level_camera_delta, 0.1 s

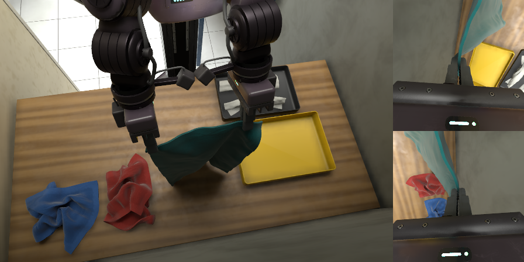R -72 518 149, 12 90 -42, 22 -44 -87, 2. L 122 517 200, 11 90 -42, -23 44 87, 3. Base. Camera 1012, 3 94 33, 100 -3 0

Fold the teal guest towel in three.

R500500500500500500498 L500500500500500500497 B500500500
